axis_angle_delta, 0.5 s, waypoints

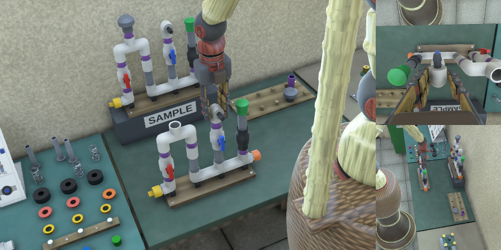R 436 218 282, 1 0 -100, -6 100 0, 38. Base. Camera -493 565 1087, 73 -21 -65, -34 -94 -9

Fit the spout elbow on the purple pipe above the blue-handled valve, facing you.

position: -0.1 -0.1 1.1; rotation: 0.01 0.75 -0.66 0.1; gripper: 4.6
base: 0.0 0.0 0.0
